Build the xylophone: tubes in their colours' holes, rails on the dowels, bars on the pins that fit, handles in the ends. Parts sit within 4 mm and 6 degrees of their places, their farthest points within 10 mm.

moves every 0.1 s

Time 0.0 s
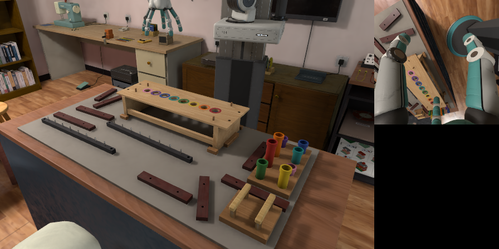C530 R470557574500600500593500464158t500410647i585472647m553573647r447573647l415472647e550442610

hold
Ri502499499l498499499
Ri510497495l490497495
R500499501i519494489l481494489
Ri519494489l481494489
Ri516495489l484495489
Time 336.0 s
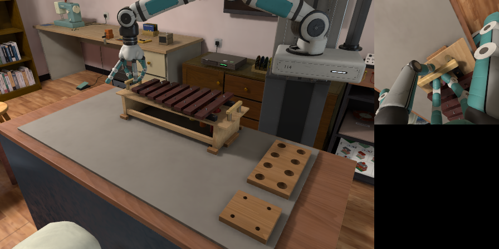C530 R442600531500600500583500444021t500482646i613464629m511515647r489516646l387464629e541511532

Rt500504500m497496500r502496500
Rt500504500m497495499r503496500
Rt500504500m500499499r503496500
Rt500505497i499500501m496494496r503496497l501500501
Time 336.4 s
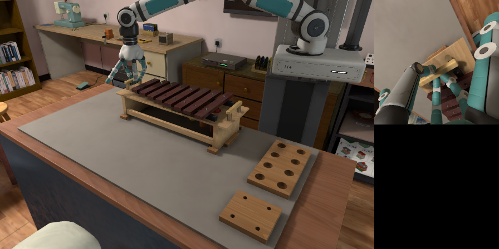C530 R442600531500600500583500444016t500485647i613464629m509513647r491513647l387464629e541511532

Rt500516490i497501503m491486490r508488491l504501504
Rt500525482i494502506m485479484r513481484l506502505
Rt500527480i493502506m486479483r513480484l506502506
Ri493502506m488479484l506502505
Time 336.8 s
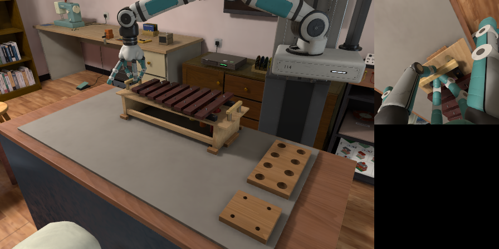C530 R442601531500600500582501443011t500486646i607465634m506511645r493511645l393465634e541511532

Ri494502505m489479485r511481486l506502505
Ri494502505l506502505
Rr510481486l506502504
hold
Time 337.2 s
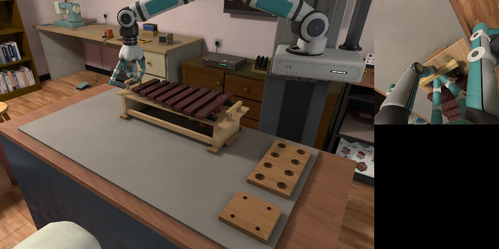C530 R442600531500600500583501444011t500486646i601467639m506511646r493511645l401468640e541511532

hold
R501496500i499500501m490478484l504501502
R501495500r510480485l505502503
R501494501m491478485r509480486l506502503
R500494501
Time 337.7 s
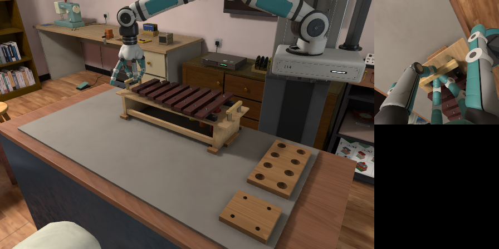C530 R442600531500600500583500444011t500486646i599468641m506511646r493511645l405469643e541510532

Rt500527480l504501502
Rm492478485l504501502
hold
hold
hold
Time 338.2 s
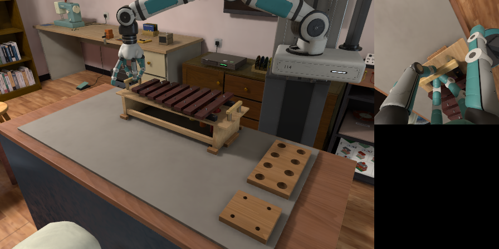C530 R442599531500600500583500444011t500486646i599468641m506511646r493511645l410471645e541511532

R501493501r508480486
R501486501
R501477501m493477485r508479486
R502471501
